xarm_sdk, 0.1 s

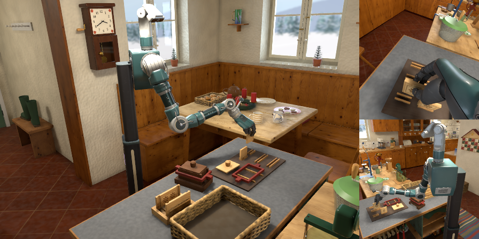R 600 -264 956, 33 18 -93, 46 -89 -1, 5, tips 15 36 124, 24 57 125, 6 57 125, -9 40 59, -21 40 53. Base. Camera -170 -1648 1632, 22 91 -35, 97 -25 -4
arm.set_servo_cartesian([599.5, -264.2, 956.2, -179.7, -22.0, 27.3])
arm.set_gripper_position(49)
arm.move_thumb(14.9, 36.5, 124.0)
arm.move_index(24.0, 57.1, 125.3)
arm.move_middle(6.2, 56.9, 125.5)
arm.move_ring(-9.5, 40.2, 58.8)
arm.move_little(-21.1, 40.1, 53.1)
base.move(0.0, 0.0, 0.0)

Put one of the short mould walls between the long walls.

arm.set_servo_cartesian([560.7, -289.8, 975.5, -179.6, -22.0, 21.7])
arm.set_gripper_position(0)
arm.move_thumb(16.0, 47.9, 120.0)
arm.move_index(22.7, 52.0, 123.8)
arm.move_middle(5.7, 50.7, 122.8)
arm.move_ring(-9.5, 41.2, 56.5)
arm.move_little(-21.1, 41.0, 51.7)
